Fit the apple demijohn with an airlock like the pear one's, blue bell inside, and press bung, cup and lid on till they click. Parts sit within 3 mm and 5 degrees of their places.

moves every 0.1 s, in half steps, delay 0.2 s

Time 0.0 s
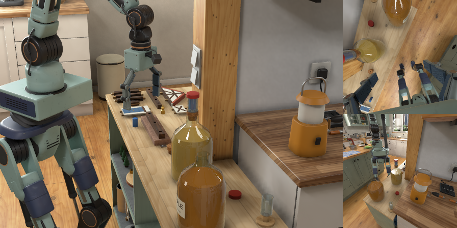C523 R475656633499600500442500419138e409538666

hold
B500499503
B502495509
B504491518
B505486528
B506482537
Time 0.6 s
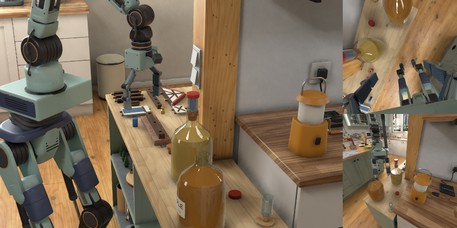C523 R475656634499600500443499418138e409538666

B508478545
B510474552
B512471558
B513468565
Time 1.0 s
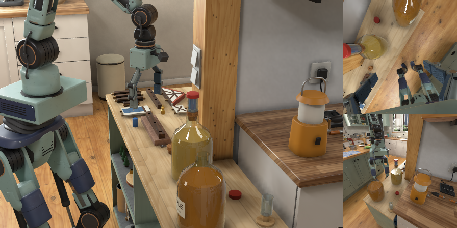C523 R479656638499600500455499411138e409538660

B514467568
B514466570
B515465573
B515464574
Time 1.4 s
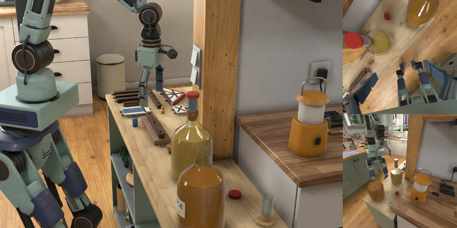C523 R484656644499600499475499403138e411538651

B515465572
B514466571
B514467569
B513468566
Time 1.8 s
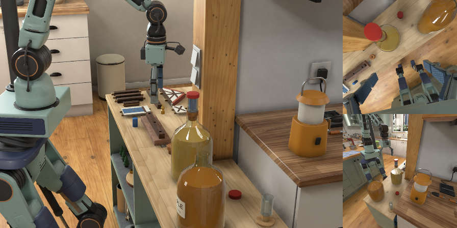C523 R488656651500600499497499400138e415538642

B512470561
B510474553
B509477546
B507481539
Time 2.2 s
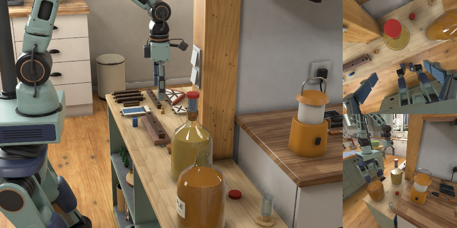C523 R489656657500600499514499401138e419538637

B506486530
B504490521
B502494512
hold
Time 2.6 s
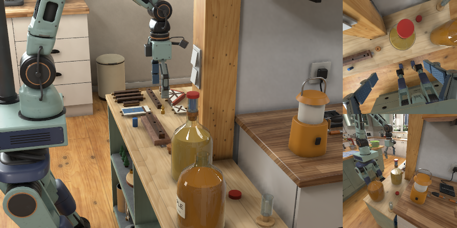C523 R490656662500600499525499403138e423538632

hold
hold
hold
R504520519500500500460
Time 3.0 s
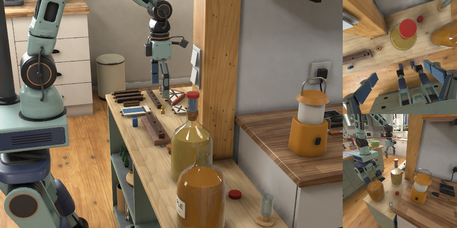C523 R490656662500600499526500403138e423538632

R509542541500502500460
R512560558500510496460
R515570567499518489460
R514576575501524486460
